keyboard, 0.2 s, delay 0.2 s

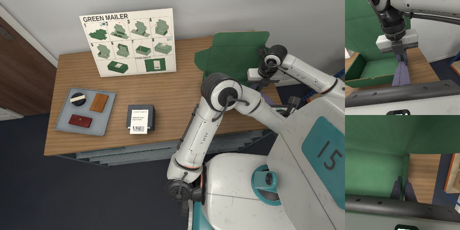R 361 797 419, 5 100 -5, 100 -5 -4, 12. L 355 709 359, 2 57 82, 100 1 -3, 0. Base. Camera 819, -5 93 36, 100 5 0

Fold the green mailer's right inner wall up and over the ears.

R> x3
